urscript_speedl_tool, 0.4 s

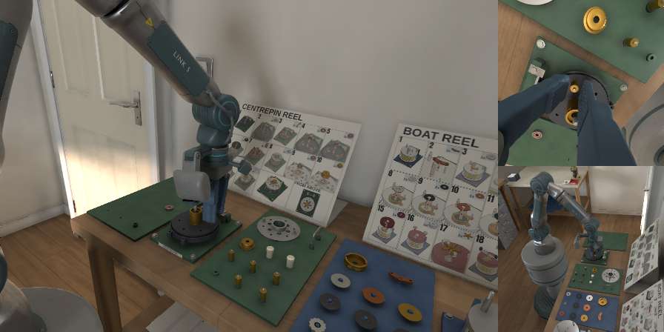R -65 367 590, -2 100 -3, -37 -4 -93, 18. Base. Camera 431, 3 37 93, 100 -7 0

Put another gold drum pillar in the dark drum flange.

speedl(in_tool([0.036, 0.029, -0.042, 0.00, 0.01, -0.27]), a=5)
rq_move(203)
set_base([0.000, 0.000, 0.000])
